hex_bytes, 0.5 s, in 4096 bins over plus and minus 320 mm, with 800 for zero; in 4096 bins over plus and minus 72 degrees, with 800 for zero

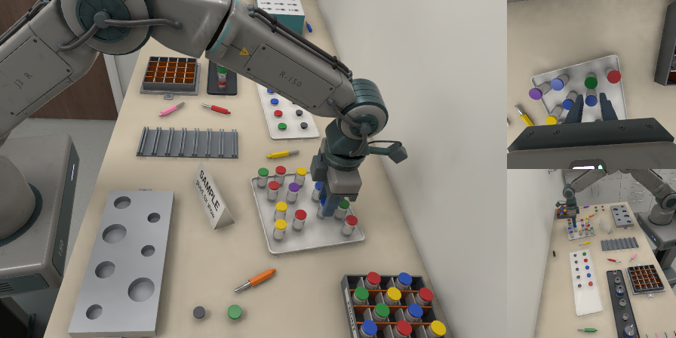R 179 537 436, 0 100 1, 4 1 -100, 30. Camera 587, 5 72 69, 100 -7 0

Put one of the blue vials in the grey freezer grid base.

8017FE791800800800D8B
